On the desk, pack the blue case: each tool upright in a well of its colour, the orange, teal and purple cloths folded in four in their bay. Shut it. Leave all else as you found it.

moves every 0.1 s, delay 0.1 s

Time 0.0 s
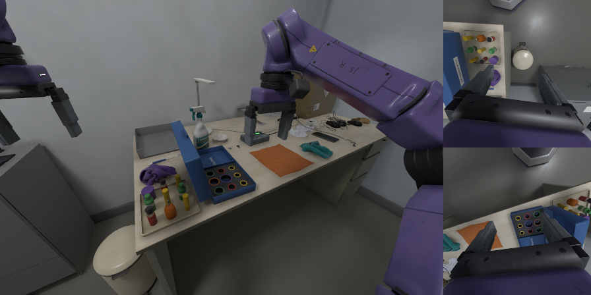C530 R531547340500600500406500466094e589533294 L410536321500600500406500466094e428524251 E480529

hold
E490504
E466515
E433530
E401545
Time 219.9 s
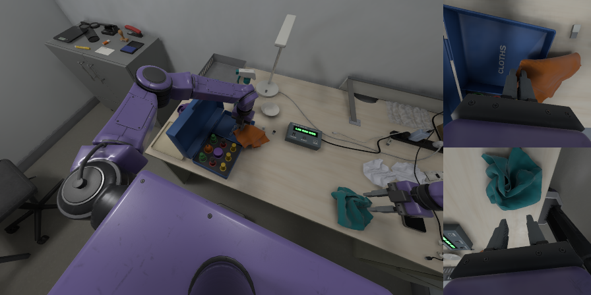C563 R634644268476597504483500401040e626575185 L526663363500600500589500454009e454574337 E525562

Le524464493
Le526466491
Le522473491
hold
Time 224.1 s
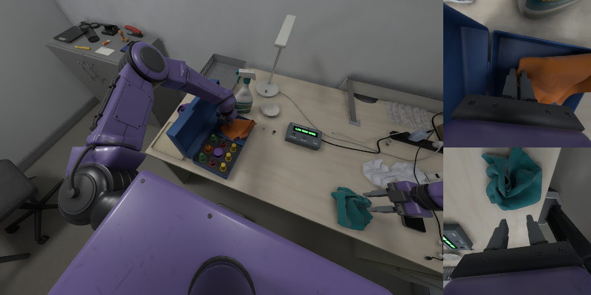C563 R634644268476597504483500401040e627575185 L509671378506598517588503453009e454560336 E525562

L491501503505505509500e516492496
L491501503506505509500
L491500504505505509500
L492500503505504508500
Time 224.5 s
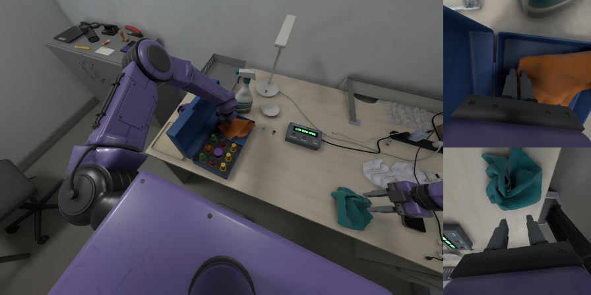C563 R634644268476597504483500401040e627575185 L507672379498597523585514448009e458558335 E525562

L493500502504503506500
hold
L497500501501501502500
hold
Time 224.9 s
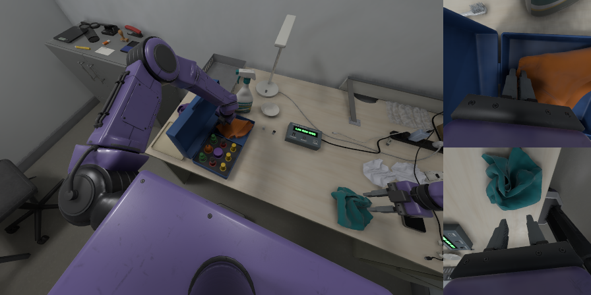C563 R634644268476597504483500401040e626575185 L504672379491596527581523446009e462556334 E525562

hold
hold
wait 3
L501500499500500500510
L502501499500500500503
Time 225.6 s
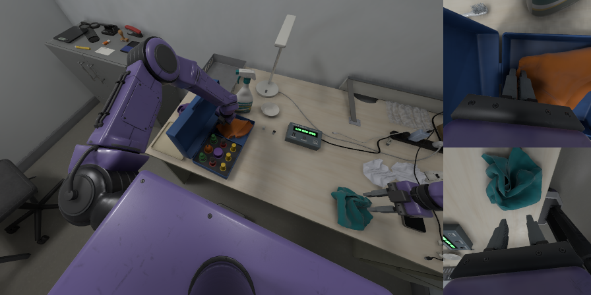C563 R634644268476597504483500401040e626575185 L504672380491596528581523446009e462556334 E525562

L504501498500500500510
L504501498
L504501498500500500505
hold
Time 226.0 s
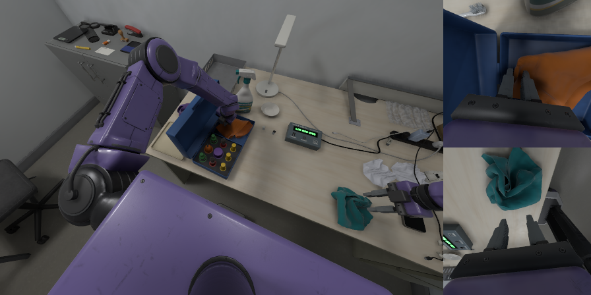C563 R634644268476597504483500401040e627575185 L505672379491596528581524446019e463557333 E525562

hold
hold
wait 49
L500498500
L501494499
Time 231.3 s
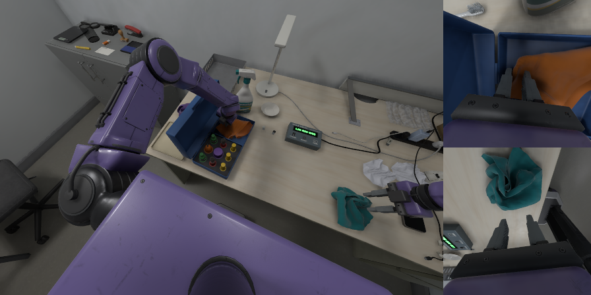C563 R634644268476597504483500401040e627575185 L505672379491596528581524446024e463557333 E525562

L502489499
L503482498
L504477497
L507473495499499499500
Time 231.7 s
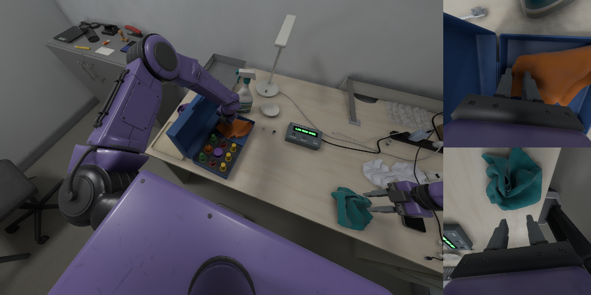C563 R634644268476597504483500401040e626575185 L506668379491596528581524446024e463555333 E525562

L510471492498498497500
L513468488496496496500
L516466485494494495500
L519464483494493494500
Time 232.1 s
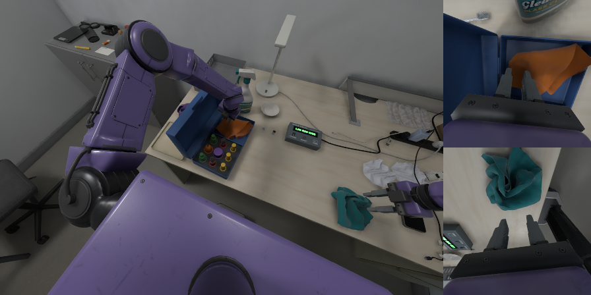C563 R634644268476597504483500401040e626575185 L509659376493597525583520448024e460549332 E525562

L519465482493493493500
L518469484494494494500
L515474487495495495500
L510483491
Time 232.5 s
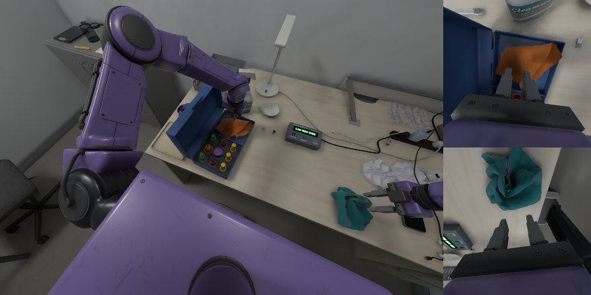C563 R634644268476597504483500401040e627575185 L515648370498598518588510453024e457544330 E525562

L506489495498498498500
hold
hold
hold
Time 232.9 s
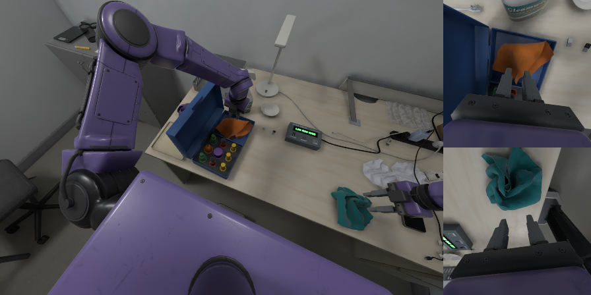C563 R634644268476597504483500401040e626575185 L517644369500599516589507455024e455542330 E525562

L500500500
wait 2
L500501499
L499502498499501500503
L498506494498503500500
L497511490496506500500
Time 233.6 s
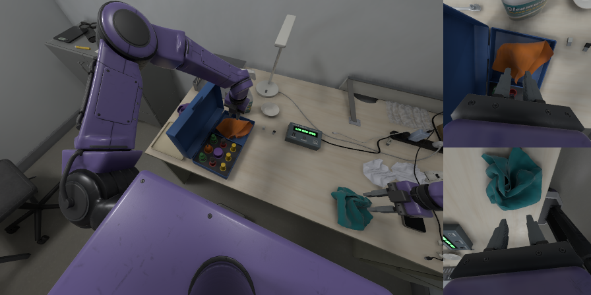C563 R634644268476597504483500401040e626575185 L517644368500599515589507454027e455542330 E525562

L495518485495509500503
L494523480493511501506e498510505
L493526478492513501500e498511505
L493527477492514501503
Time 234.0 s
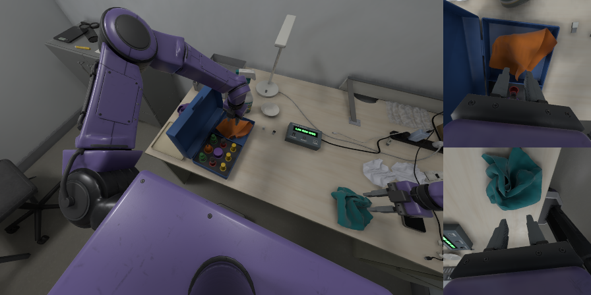C563 R634644268476597504483500401040e627575185 L516650363501600509584505446033e454544331 E525562

L493524480493512501500
L494520483494510501500
L496513488496507500500
L498507493
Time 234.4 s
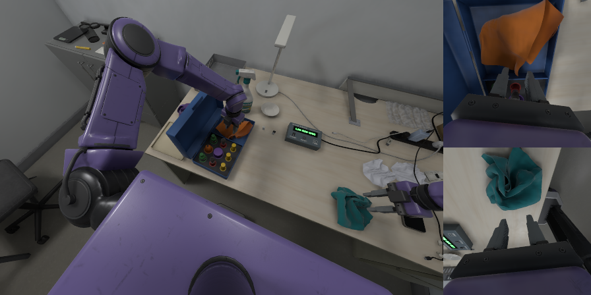C563 R634644268476597504483500401040e627575185 L514658357500600501576501435036e454548332 E525562

L499503497499502500500
hold
hold
L500500500
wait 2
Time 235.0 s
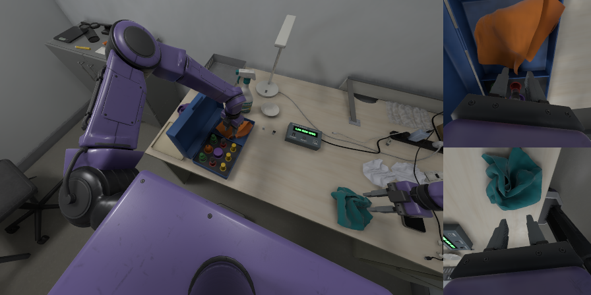C563 R634644268476597504483500401040e627575185 L513659356500600500574500433036e454550333 E525562

L500501500500499500500
L500502499500498500500
L499506499500494500500
L498509498500490500497
L497513498500486500500
L497515497500485500500
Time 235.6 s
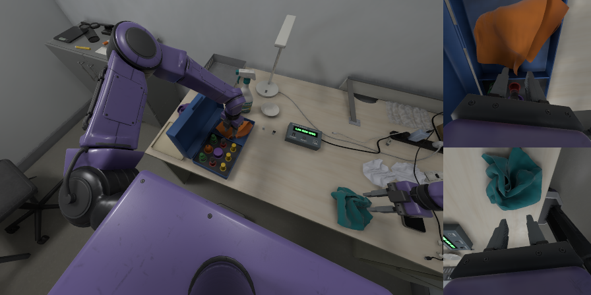C563 R634644268476597504483500401040e627575185 L513661355500600500577500437036e454550333 E525562

L497516498500487500500
L498516498500490500500
L499516499
L499517499
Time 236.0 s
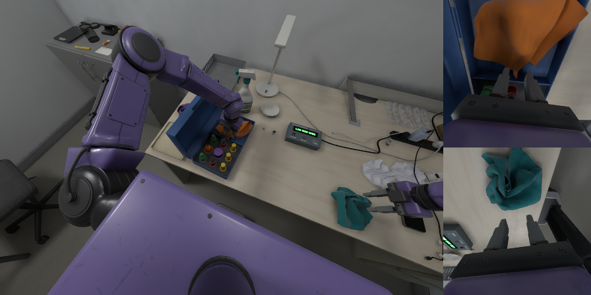C563 R634644268476597504483500401040e627575185 L512666355500600500586500449033e455553334 E525562

L500516500
L500514500
L500510500
L500507500
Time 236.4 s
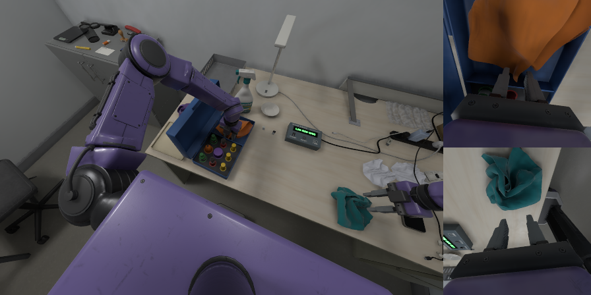C563 R634644268476597504483500401040e627575185 L512671354500600500587500451033e457556334 E525562

hold
hold
hold
hold
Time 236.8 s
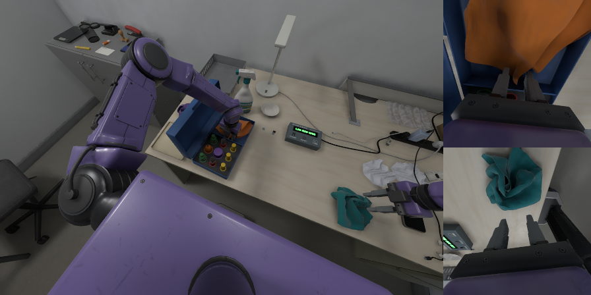C563 R634644268476597504483500401040e627575185 L512673355500600500587500451033e457558335 E525562

L500499500500500500467
hold
hold
hold
hold
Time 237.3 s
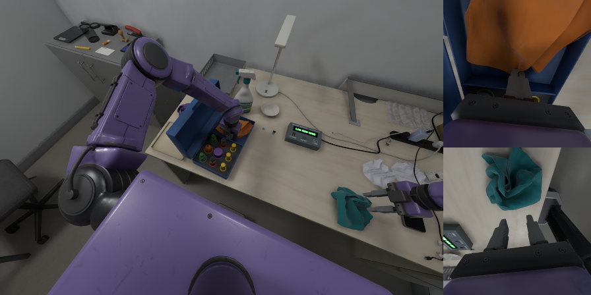C563 R634644268476597504483500401040e627575185 L512673355500600500587500451002e457557335 E525562

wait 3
R500500500500499500500 L500499500
R500499500500498499500 L500497501
R500498500500495498500 L501490502
R499497500500491496500 L502482504500501500500
R499496500501486494500 L504472506
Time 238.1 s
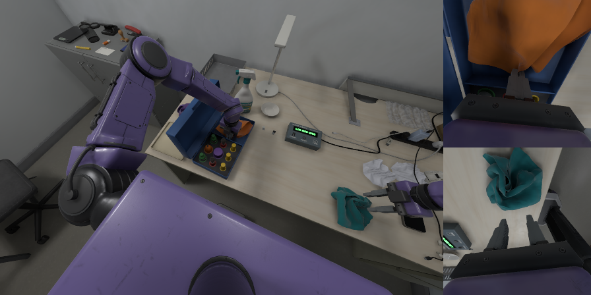C563 R634644268477597504486500401040e627575185 L512671355500600500587500451002e457557335 E525562

R499495501501482493500 L504465507500502500500
R499494501501479492500 L505460508
R499494501501478491500 L505458509500502500500
R499494501501477491500 L506457509500502500500e496478493
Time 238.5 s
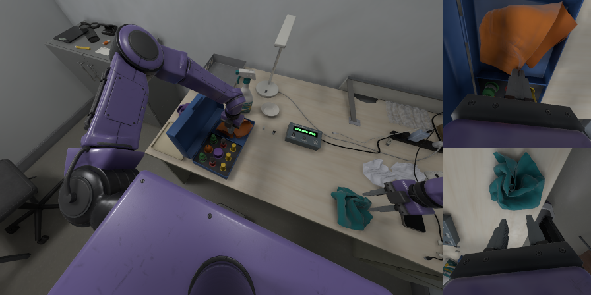C563 R633642268485599501506502400040e627575186 L514660357500600500586500449002e454552333 E525562

R500494501502477491500 L506457509500502500500
R500494502502477491500 L506457509500502500500
R499494502503478491500 L506457508500503500500
R498495503504478491500 L505458506500505500500
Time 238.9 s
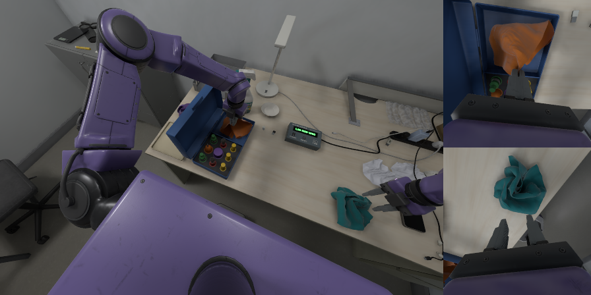C563 R633640268495600500532502405040e627574186 L516646360500600500585500447002e453545331 E525562

R497496504506479492500 L505460504501507499500
R497497505508479493500 L505462501501508499500
R496497505509479493500 L505463500501510498500
R495497506510479493500 L505463499502511498500
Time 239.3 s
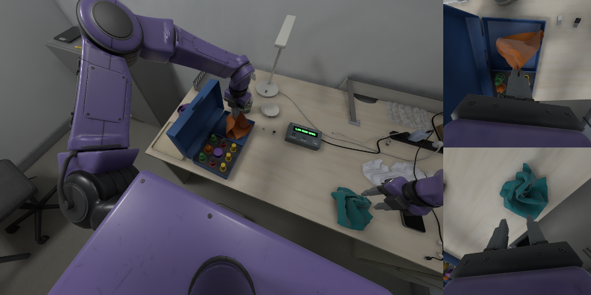C563 R633639270503600507554504416040e626575183 L518633362502600501581499441002e450539329 E525562

R495497506511479493500 L505463499502511498500
R495497507511479494500 L505463499502511498500
R495498506511479494500 L505463500502511498500
R494498506511479494500e491501483 L505464499502511498500
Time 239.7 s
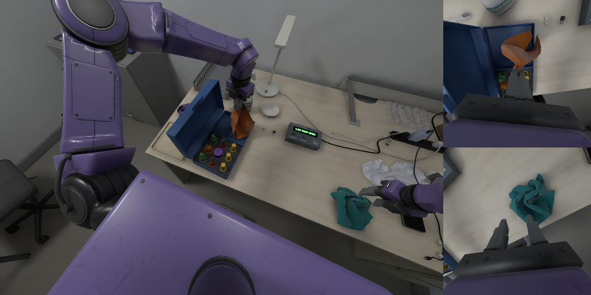C563 R631638272508598520573508432040e623576178 L519621361504600503573499432002e447535326 E525562

R494497506511479493500 L505464499502511498500e496486490
R494497506511479493500 L506463499501511498500
R494497506510480494500 L505465499501510499500
R495498504507486496500 L504475499501507499500
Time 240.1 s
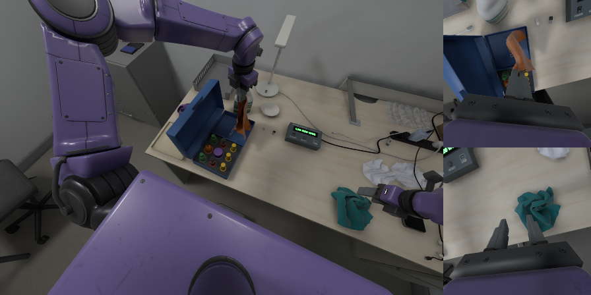C563 R629637274509594533587508452040e620577173 L521609361507600504564499423002e446530323 E525562

R498499503504492498500 L502486500
hold
hold
hold
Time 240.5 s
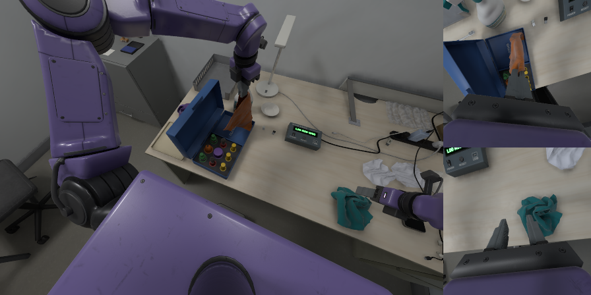C563 R628637275508592538592508462040e618577170 L522604361508600505560499420002e445528322 E525562

hold
hold
hold
hold
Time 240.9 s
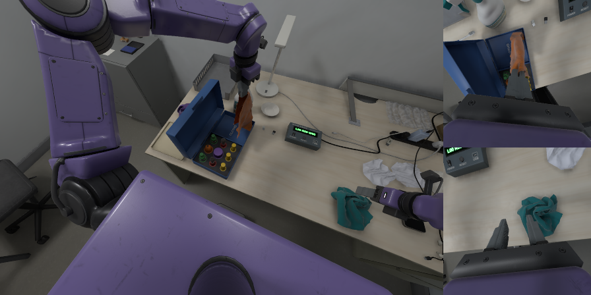C563 R628637275508592539592508462040e618577170 L522604361508600505560499420002e445528322 E525562

hold
hold
hold
R497499501503494498500 L501488499501504499500
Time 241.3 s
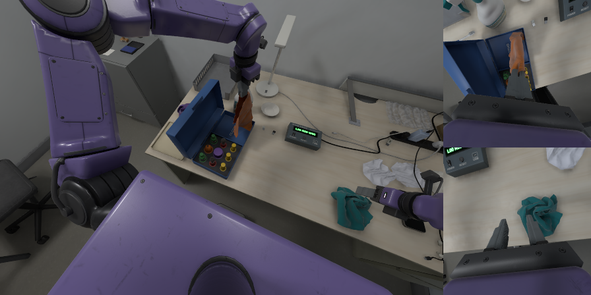C563 R628637275508592539592508461040e618577170 L522604361508600505560499420002e445528322 E525562

R495498503507487496500 L503477499501507499500
R494497505509481494500 L504467499502510498500
R493496505511479493500 L505464499502511498500
R493497506511479494500 L506465498502511498500
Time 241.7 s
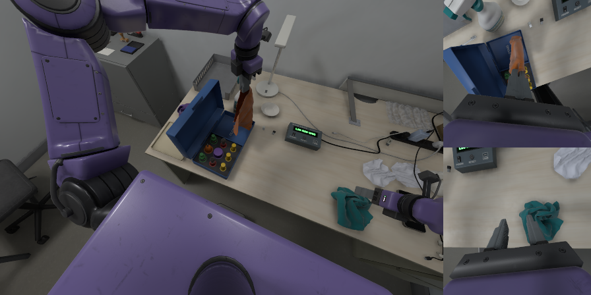C563 R627636276506589546597506475040e617578168 L523597361510599505554499416002e444527320 E525562

R492497506511480495503 L507466496501512498500
R490498505512480497500 L510472491501513498500
R488498504513481500500 L513480485501514498500
R486498503515481503500 L518487477501515497500
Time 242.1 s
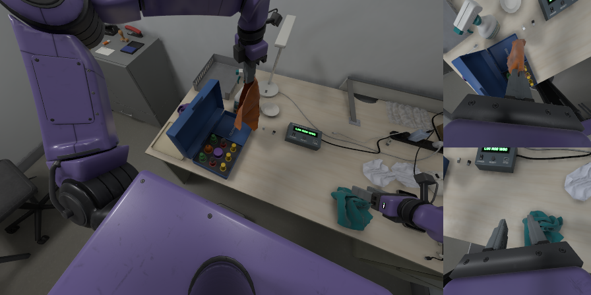C563 R624636277499582557600503499043e614579164 L525587359513599505542500409002e444524318 E525562

R485498502515482505504 L521494472500517497500
R484498501516483506500 L523497469500518497500
R483498501516483507500 L523500467499518497500
R483498501516483507500 L523500467500518497500
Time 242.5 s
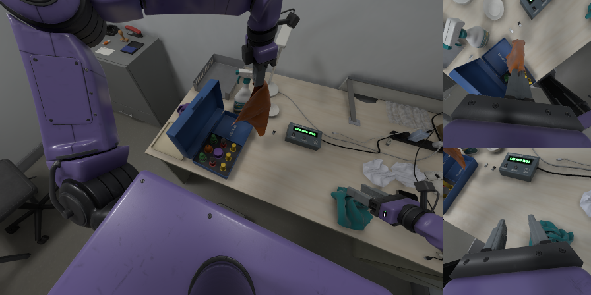C563 R619635278482571568598506520047e610582161 L532584350516599503524499403002e445524318 E525562

R482498501516482508505 L523500466500518497500
R482498500516482508500 L523500467500518497500e511498498
R482498499516482508500 L524500467500518497500
R482497499516483507500 L524500466499518497500
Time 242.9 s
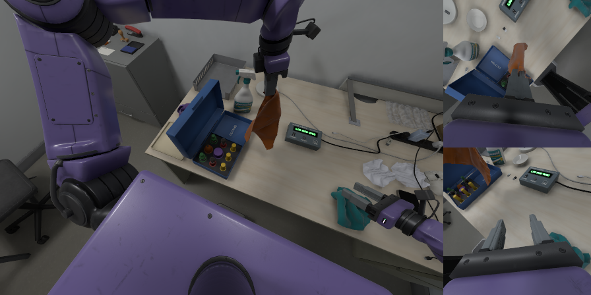C563 R613635278462556574591509540052e608586160 L540584339520598500505499400002e447523318 E525562

R483497499516483507504 L523500466500518497500
R483497499516483507500 L523500466500518497500
R483497498516482507503e509509513 L523500467500518497500
R483497498516482507500e511506514 L523500467500518498500
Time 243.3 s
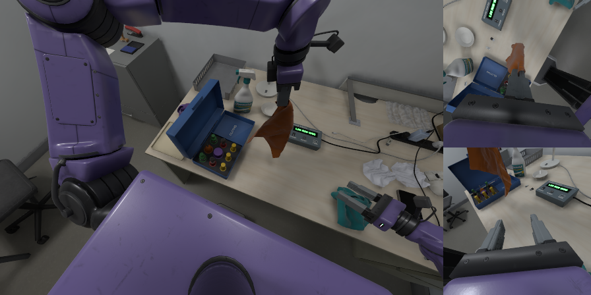C563 R608634278444539573581507558059e608591162 L547584328522597496484499401002e452523317 E525562

R484497497515483507500 L522500468500518498500
R486498497513485506500 L520500471500516498500
R489498497511488505500 L516500477499513498500
R492498498508492504500 L511500484499509498500
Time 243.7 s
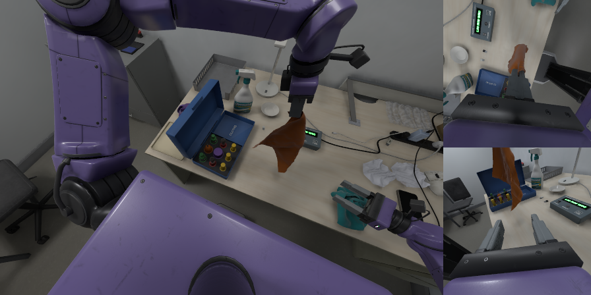C563 R602633277429523566568502573059e612594166 L554584318523597492466500406002e457524317 E525562

R495499499505495502500 L506500491
hold
hold
hold
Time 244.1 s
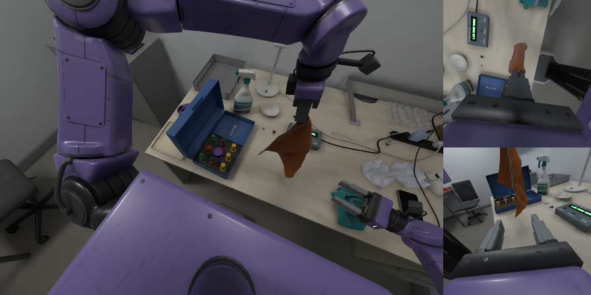C563 R601633277424517563564500577059e614594169 L556584315524597489460500408002e460525317 E525562

hold
hold
hold
hold
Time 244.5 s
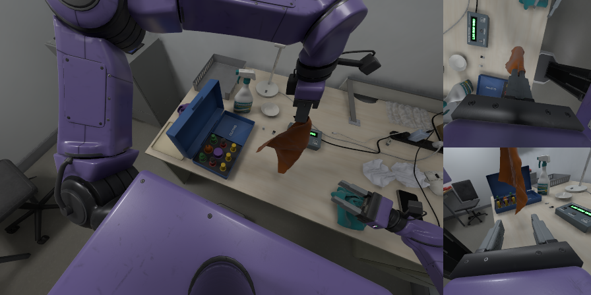C563 R601633277424518563564500577059e614594169 L556584315524597489460500408002e460525317 E525562

hold
hold
hold
hold
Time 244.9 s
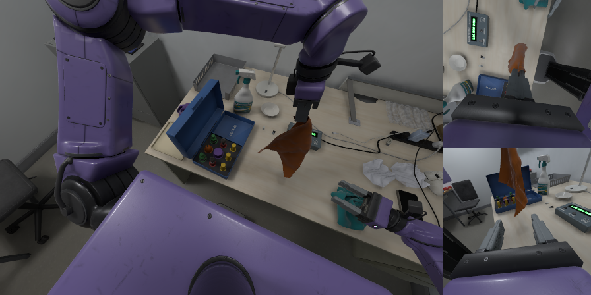C563 R601633277424518563564500577059e614594169 L556584315524597489460500408002e460525317 E525562

hold
hold
hold
hold
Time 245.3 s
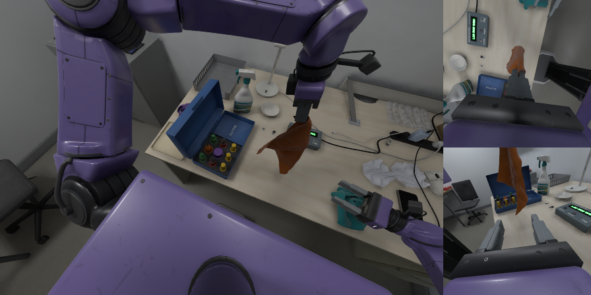C563 R601633277424518563564500577059e614594169 L556584315524597489460500408002e460525317 E525562

hold
hold
hold
hold
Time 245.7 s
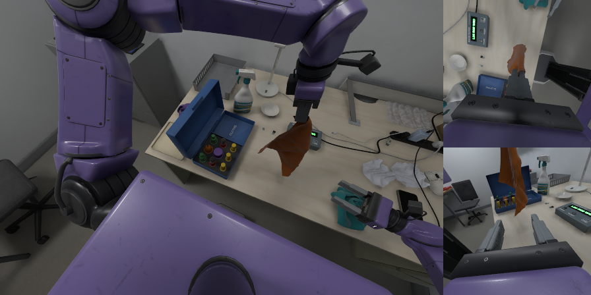C563 R601633277424518563564500577059e614594169 L556584315524597489460500408002e460525317 E525562

hold
hold
hold
hold
